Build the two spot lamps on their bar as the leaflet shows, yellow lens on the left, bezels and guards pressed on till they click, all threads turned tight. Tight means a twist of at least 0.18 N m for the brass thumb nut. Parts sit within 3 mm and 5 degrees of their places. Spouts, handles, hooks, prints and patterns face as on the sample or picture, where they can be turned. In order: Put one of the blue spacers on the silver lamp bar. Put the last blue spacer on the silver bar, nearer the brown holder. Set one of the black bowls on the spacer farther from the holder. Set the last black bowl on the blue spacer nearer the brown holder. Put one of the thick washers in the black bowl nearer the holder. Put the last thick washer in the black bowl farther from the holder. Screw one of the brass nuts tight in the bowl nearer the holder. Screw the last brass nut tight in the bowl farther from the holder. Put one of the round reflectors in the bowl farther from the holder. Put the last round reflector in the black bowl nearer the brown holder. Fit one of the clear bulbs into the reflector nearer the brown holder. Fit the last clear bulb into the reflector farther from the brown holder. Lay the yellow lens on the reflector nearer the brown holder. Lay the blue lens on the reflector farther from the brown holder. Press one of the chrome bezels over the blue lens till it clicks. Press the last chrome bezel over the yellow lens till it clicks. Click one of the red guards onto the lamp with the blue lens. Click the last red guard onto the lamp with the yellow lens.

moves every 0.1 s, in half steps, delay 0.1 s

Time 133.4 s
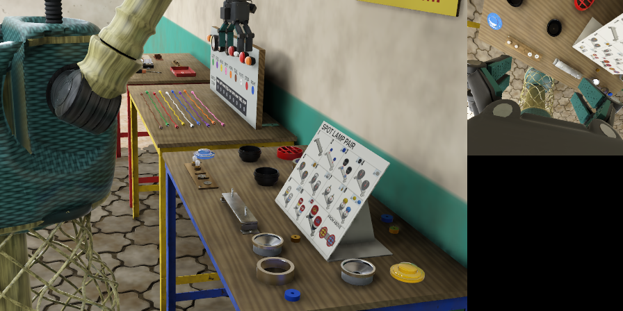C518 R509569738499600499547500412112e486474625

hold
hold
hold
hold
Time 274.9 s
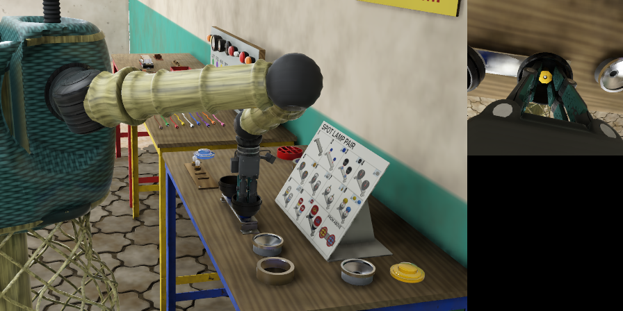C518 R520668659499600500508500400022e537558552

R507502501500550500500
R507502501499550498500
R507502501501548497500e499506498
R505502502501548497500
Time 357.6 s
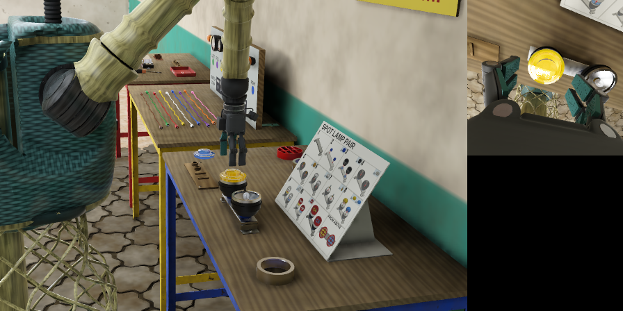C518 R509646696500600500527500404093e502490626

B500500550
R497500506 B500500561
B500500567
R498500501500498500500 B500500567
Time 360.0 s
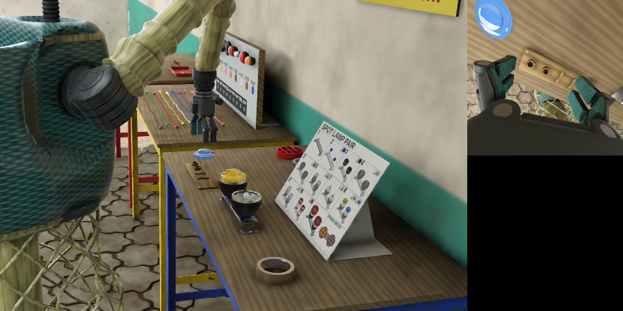C518 R483656782500600499541499409102e498510697

R499534613502516499500e480574566
R500534607502516499500
R500536598502514499500
R500534582502510499500
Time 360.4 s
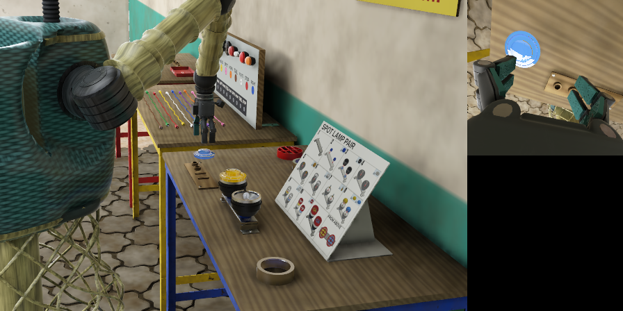C518 R483664806500600499530499405102e493527712

R499532564503508498500
R500528541
R500522521
R502512508
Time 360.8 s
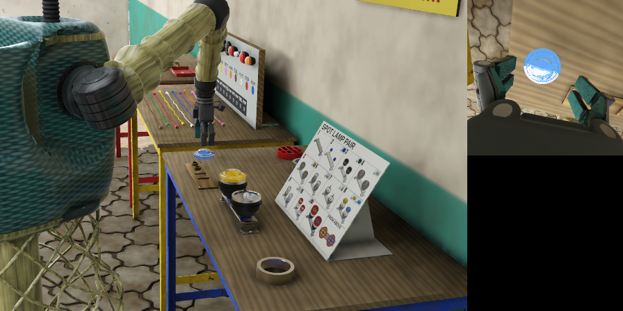C518 R482670818500600499526499403102e489539721

hold
hold
hold
R500514500
R499530503e508528507
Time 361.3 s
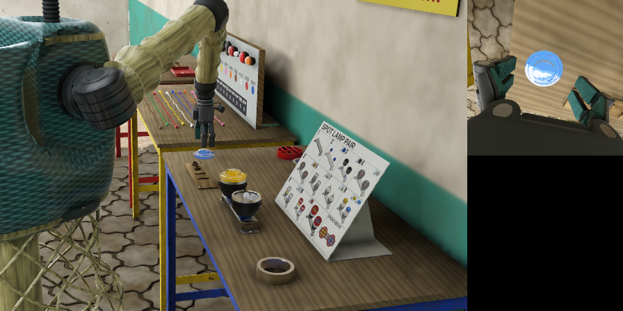C518 R482671818501600500526500403102e488541722

R499542503e508536510
R501544502e501532511
R498536501e499526510
R498524501500500500500e501520506
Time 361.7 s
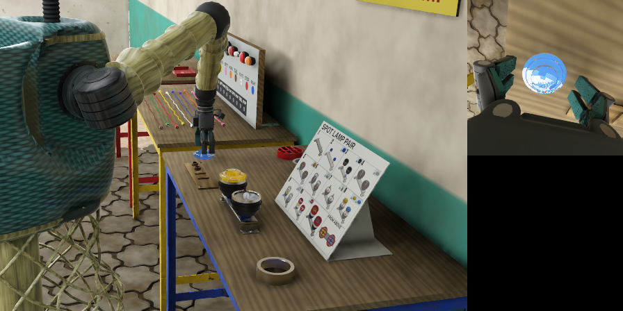C518 R482679819500600500526500403102e489547724

R500512500e497508504
hold
hold
R497498499500500500477
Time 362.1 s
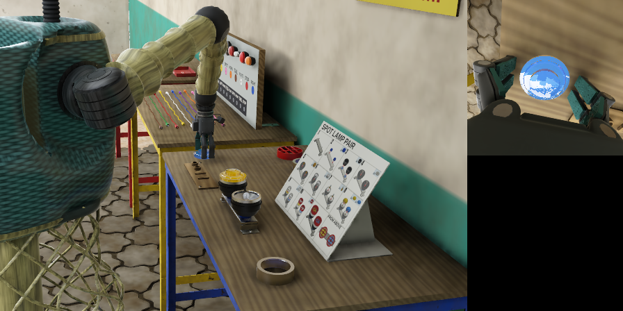C518 R482683819500600500526500403102e489550725

hold
R500500500
hold
hold
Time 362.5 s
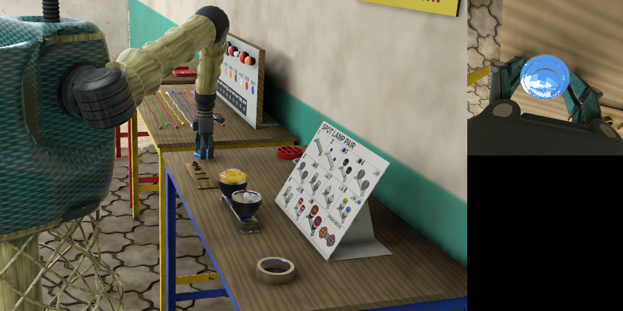C518 R482682819500600500526500403083e489549725

R500500500500500500496
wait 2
R502480495
R503460485
R510440460
R515434432
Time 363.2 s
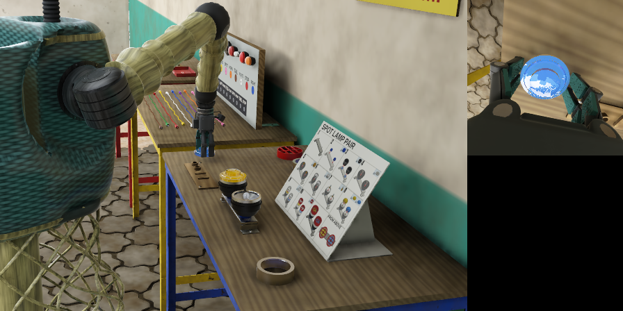C518 R483679818500600500526500403083e489545723

R522434408e538408436
R523442393
R527450389
R528454386498498501500
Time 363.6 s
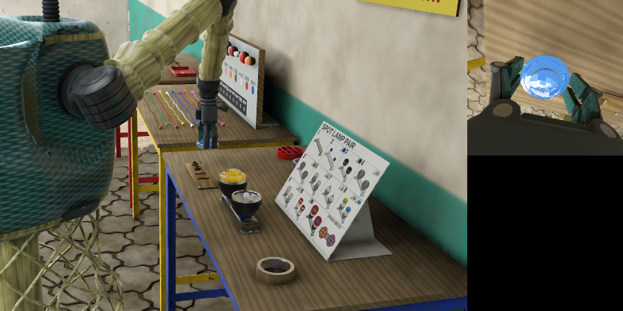C518 R487665800501600501526501403083e495526711

R529456383e532426418
R530460381e532432414
R531466378
R529470379
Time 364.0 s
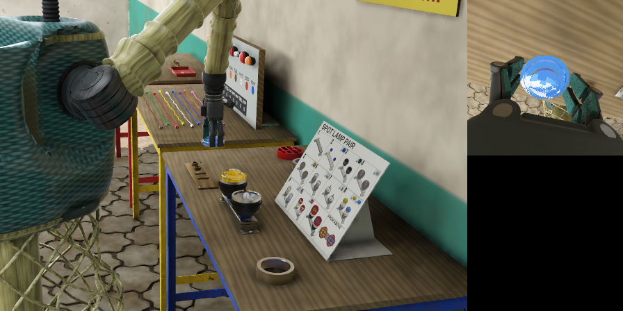C518 R493656775501600501527501404083e500509694

R527474380e524448416
R529480379e526456415
R532486377e521460418
R532490377498500501500
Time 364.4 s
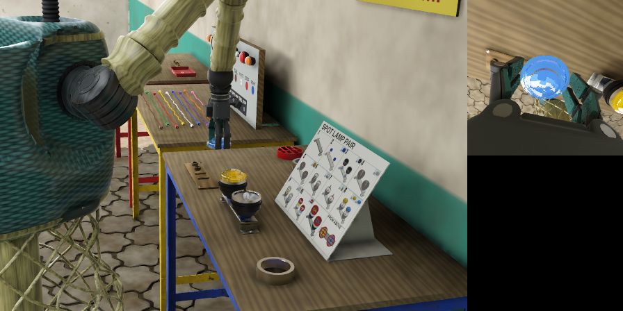C518 R499651749501600501526501404083e504497676

R530494376498500501500
R528496377
R531498378e513474420
R531498378e515478416
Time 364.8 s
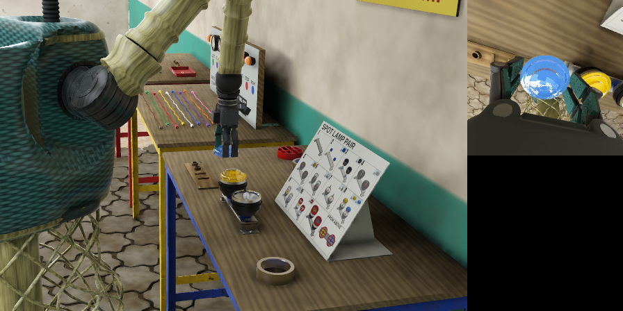C518 R505649723500600501526501404083e507489658

R531498378e511480416
R531498378
R529498379
R531500378e505486410
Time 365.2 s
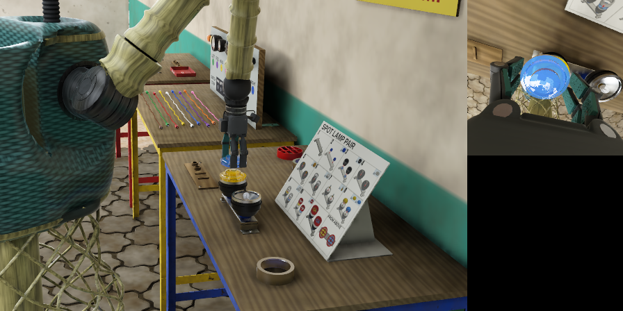C518 R512649696500600501526501404083e509484640

R530502381e507490409
R530506385e503494418
R525516404e502498451
R517526427e507504484
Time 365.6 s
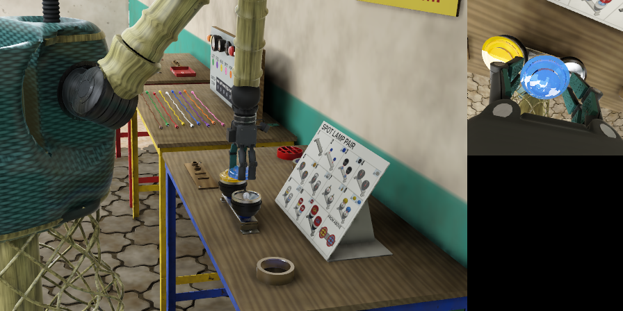C518 R518649670500600501526501404083e510482620

R512530459497500499500e509506520
R506528483e508508539
R502516495e503504530
Re500502512
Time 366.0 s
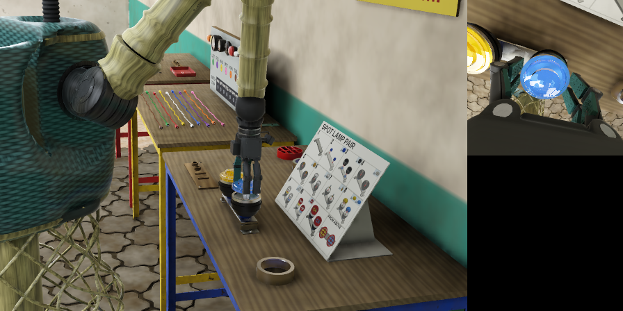C518 R521655660500600500526500404083e512484621

hold
R500500500
R501502502
R502510499
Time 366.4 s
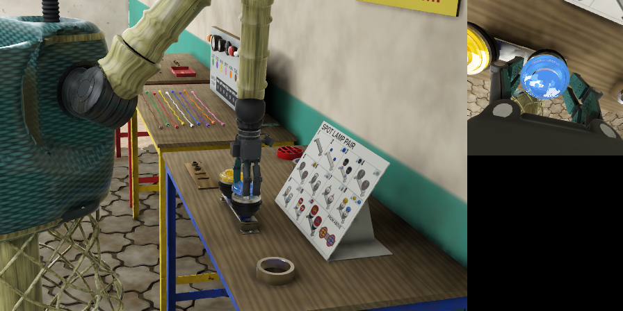C518 R521656659500600500526500404083e512484622

R500518496
R500520496
R499516498
R500508500
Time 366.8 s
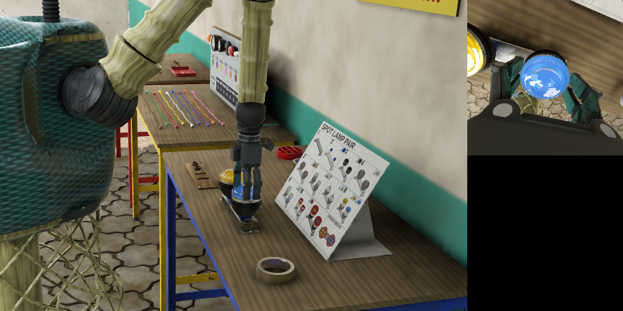C518 R521659659500600500526500404083e513485628

hold
hold
R500500500
hold
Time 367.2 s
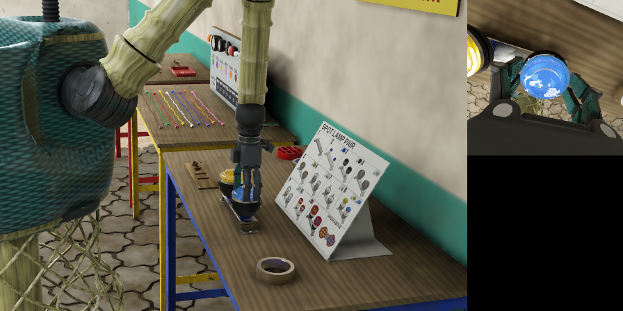C518 R521660659500600500526500404083e513485630

hold
hold
R500500500500500500510
hold
hold
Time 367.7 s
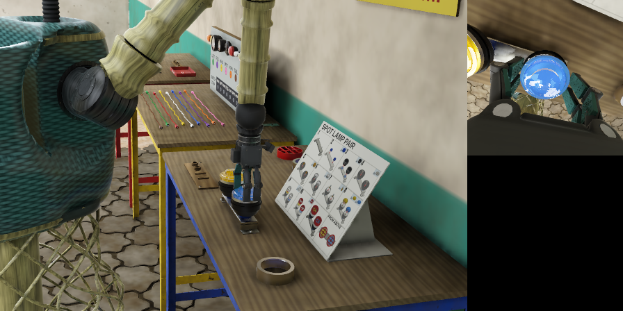C518 R521660659500600500526500404085e513485630

hold
R498492501
R499476503
R500456500
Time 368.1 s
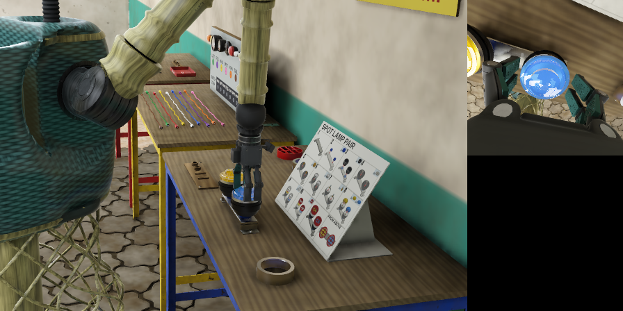C518 R521659659500600500526500404093e513485629

R502430495e480478369
R504420479
R510432456
R515462432500500500517
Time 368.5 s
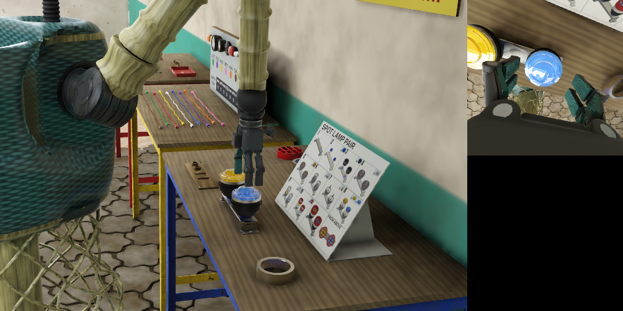C518 R521646657500600500526500403093e508481605

R519502411e484508408
R523532398e501518431
R523546393e504508477
R521548394e503492530
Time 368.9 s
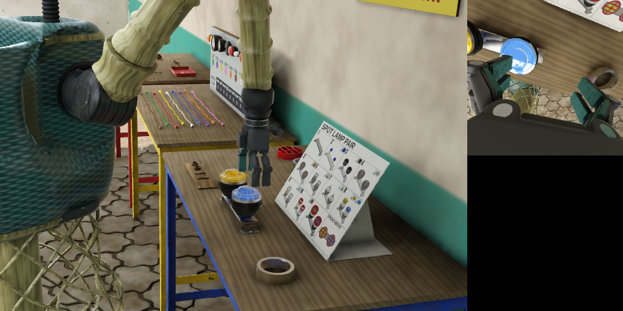C518 R525644639500600501526501403110e504482583

R521548394e511498528
R522546396497500499500e518512508
R524546391e524520498
R526548390e526526481
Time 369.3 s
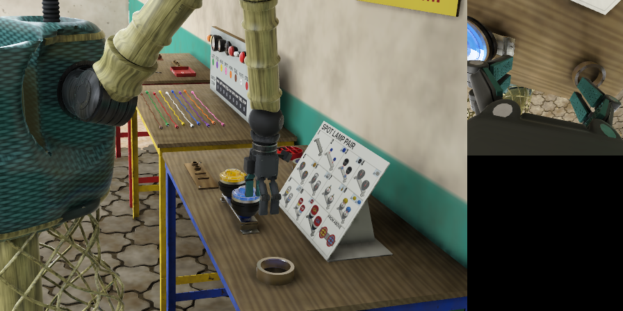C518 R530654616500600501526501404110e506484583

R523548398e527532471
R520546409499500498500e529532482
R516542422e529530491
R514536442
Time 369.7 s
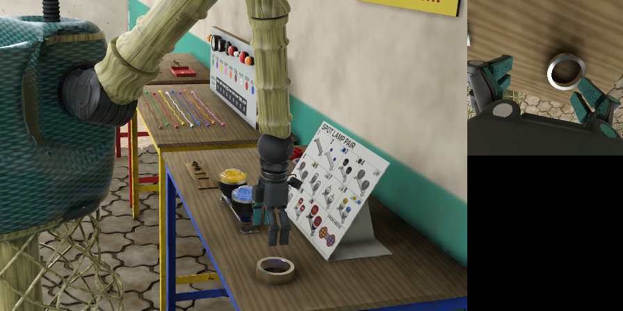C518 R534665594499600501526501404110e511491575

R508530466
R502520483
R501508493
R499500498
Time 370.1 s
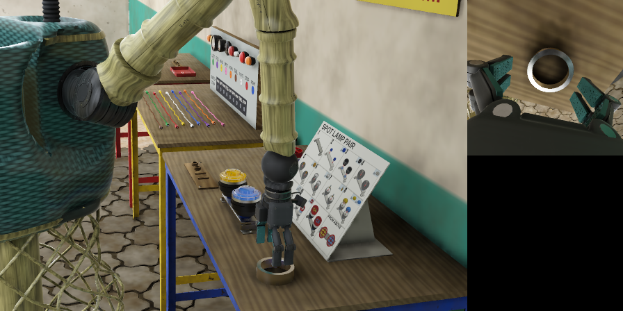C518 R536671586500600501527501404110e516496573

hold
hold
R505512497
R508526493
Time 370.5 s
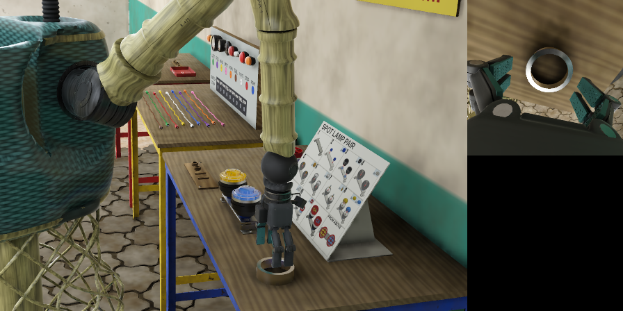C518 R536672585500600500526500404110e517496575

R507538492
R503540496
R500534500
R498522501
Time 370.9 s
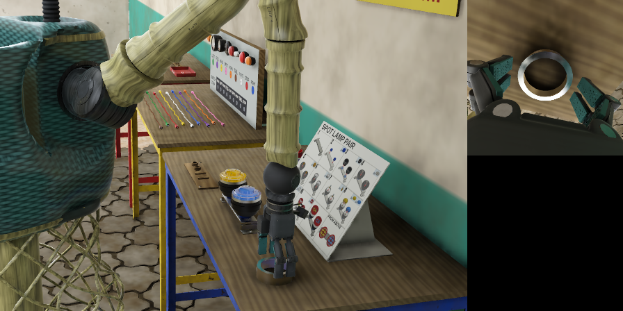C518 R538679584500600500527500404110e525502581

R498510501
hold
hold
R500498500500500500469
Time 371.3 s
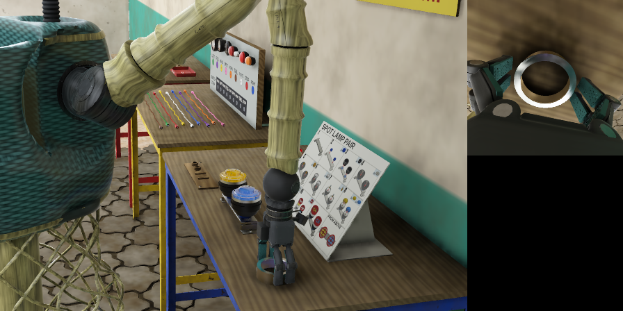C518 R538682584500600500527500404110e529505586

hold
hold
hold
R498500501
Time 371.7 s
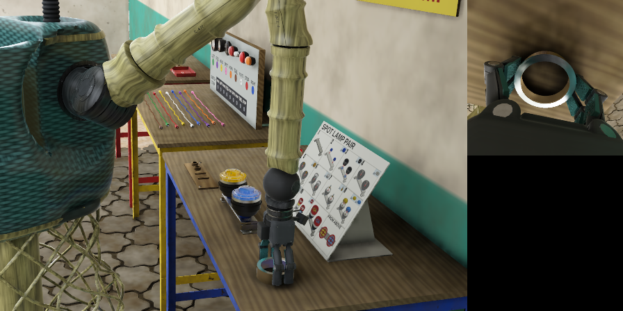C518 R538682584500600500527500404090e528505585

hold
hold
hold
R498482508
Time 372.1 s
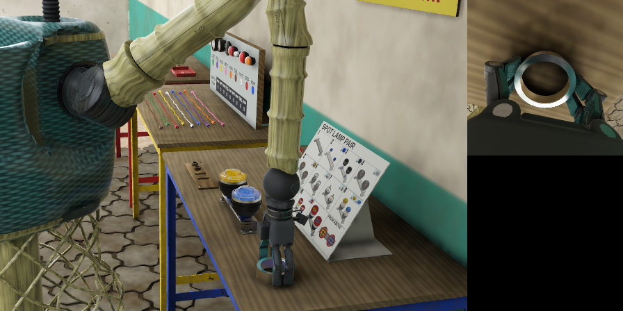C518 R538682584500600500527500404090e528505585

R496464521
R489448543
R483440569
R478436588e456444536
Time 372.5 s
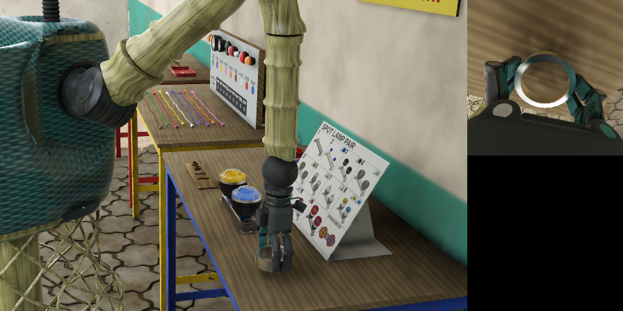C518 R536674590500600500527500404090e523499585

R479436598e453446535
R477438599e453450531
R477440602e455456525
R476442605e455460523
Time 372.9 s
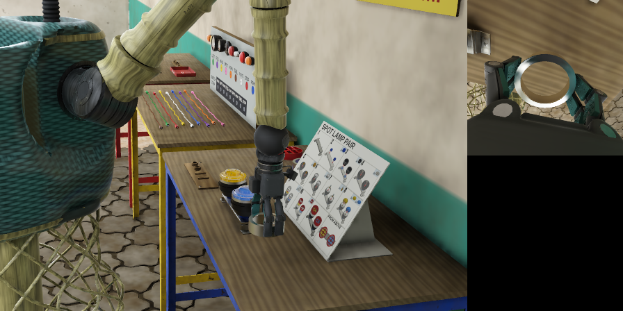C518 R532660611500600500526499404090e514487596

R477446607e459466521
R477450607501500502500e465472524
R478454608e473476529
R476466609e481484540
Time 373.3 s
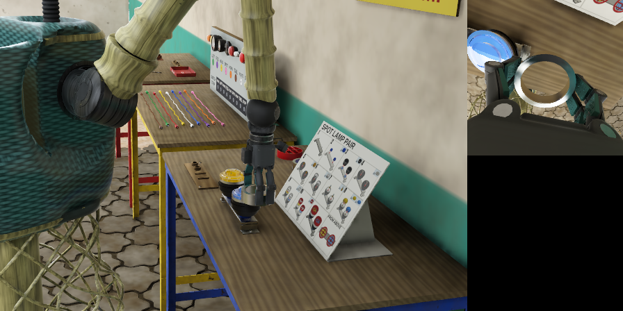C518 R527649634500600499526499404090e505478604

R477480607e491494551
R482500592e504504562
R487516571e515512567
R493526541e519516556
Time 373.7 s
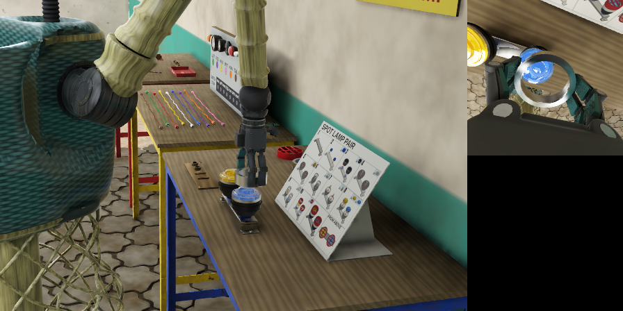C518 R523647655500600499526499404090e502476618

R496526518e519516538
R497516504e511512517
R500506500e503504505
hold
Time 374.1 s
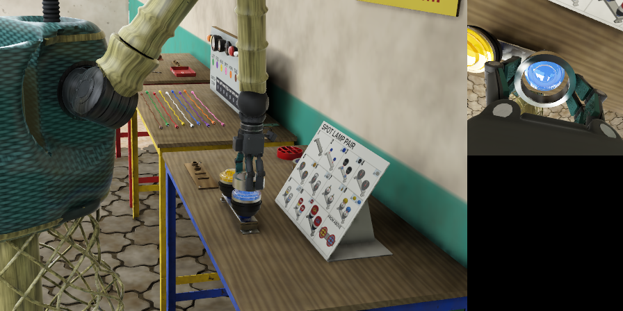C518 R522651659500600500526500404090e505479627

hold
R496514500
R491526500
R492530502
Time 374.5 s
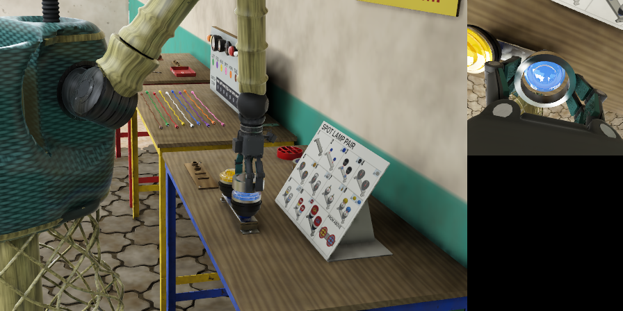C518 R522653659500600500526500404090e505479629

R496526500
R497526499
R498530501
R500528500
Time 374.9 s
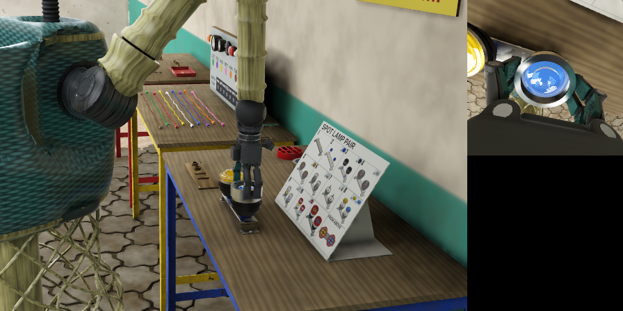C518 R521659659500600500527500404090e508483639

R500522500
R497516499
R498514501
R498520501
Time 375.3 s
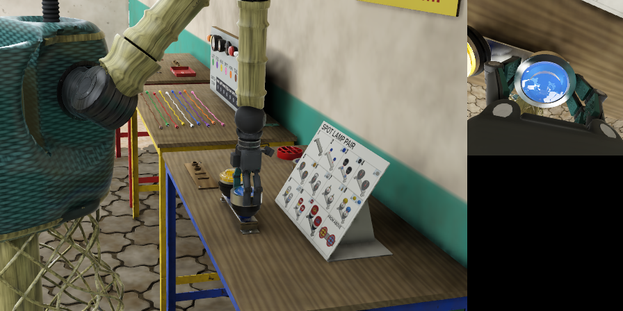C518 R521663659500600501527501404090e510486645

R498524501498502501500
R498526501
hold
hold
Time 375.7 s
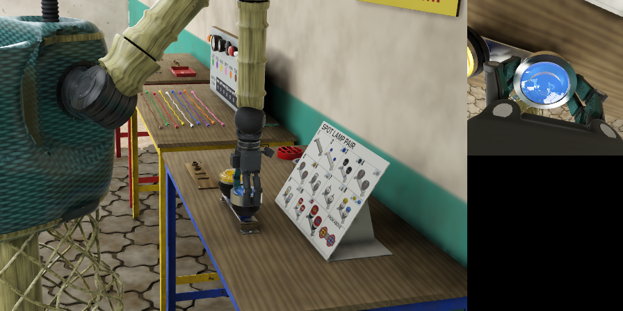C518 R521664659500600500526500404091e510487647

hold
R500518500
R500520500
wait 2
R498524501
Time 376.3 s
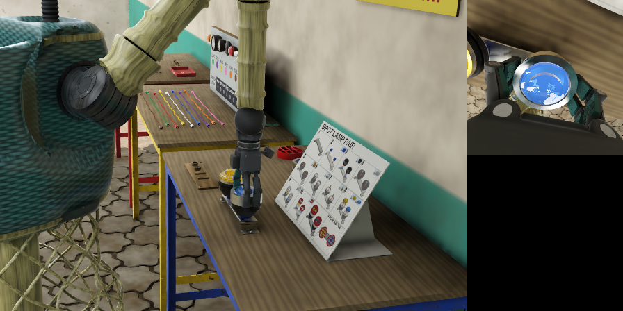C518 R521664659500600500526500403090e510487647

hold
R500526500
R498524501
hold
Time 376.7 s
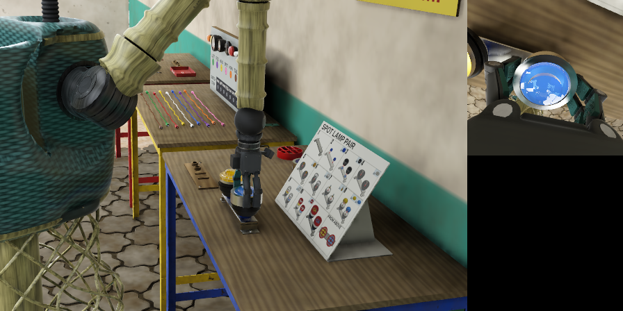C518 R521664659500600500526499403090e510487648

hold
R498514501
R498506501
R498502501
